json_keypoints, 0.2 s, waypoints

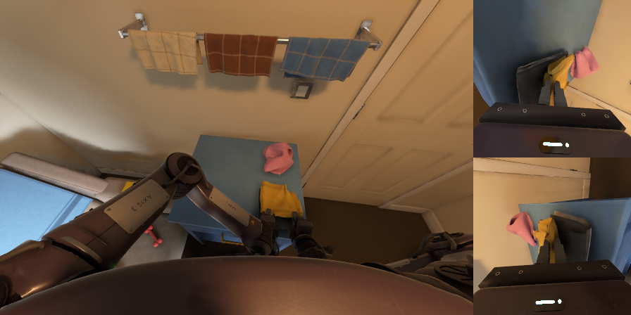R 328 -253 61, 82 -11 -56, -56 9 -83, 8. L 343 -144 62, 77 -28 -57, 57 -8 82, 7. Base. Camera 128 -4 745, 60 -1 -80, -2 -100 0
{"right": {"points": [229.4, -240.1, 129.2, 335.5, -254.5, 73.0, 319.8, -251.9, 49.8]}, "left": {"points": [249.8, -109.9, 130.3, 350.2, -144.6, 72.9, 335.0, -142.4, 51.2]}, "base": [0.0, 0.0, 0.000]}

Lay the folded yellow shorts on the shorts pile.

{"right": {"points": [228.6, -240.0, 128.3, 333.4, -254.2, 70.5, 320.0, -252.1, 50.6]}, "left": {"points": [248.9, -109.6, 130.1, 349.0, -144.3, 72.3, 334.3, -142.1, 51.3]}}
